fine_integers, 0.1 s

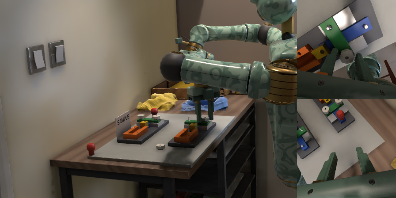R 574 -258 1019, 25 52 -82, 91 -42 1, 42. L 416 -45 917, -1 -1 -100, -68 -73 2, 38. Base. Camera -116 1630 1394, 40 -89 -22, -92 -40 -7
57420,-25783,101854,-22925,-14701,-7340,4226,41556,-4453,91704,29102,-11387,-34,3830,0,0,0

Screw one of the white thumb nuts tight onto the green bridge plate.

57397,-25776,101863,-22924,-14704,-7341,4226,41504,-4473,91752,31011,-3873,21,3829,-13,1,3
